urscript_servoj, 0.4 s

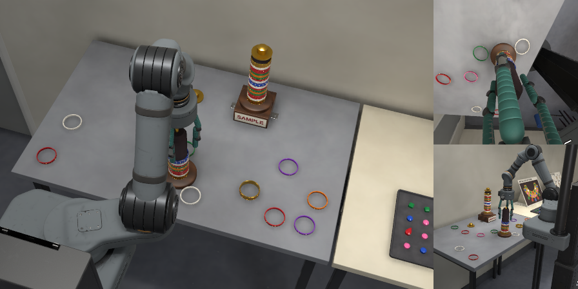R joints 62 -71 24 120 -10 42 30, 445 -89 143, 0 0 -100, -53 -85 0, 76. Torso joints 782. Base. Camera -396 -417 1388, 57 15 -81, 29 -96 3
servoj([1.0798, -1.2326, 0.4218, 2.0943, -0.1792, 0.7252, 0.5180])
rq_move(104)
set_torso([0.782])
set_base([0.000, 0.000, 0.0000])

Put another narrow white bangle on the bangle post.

servoj([0.9880, -1.1586, 0.2246, 1.9755, -0.2963, 1.1064, 0.4067])
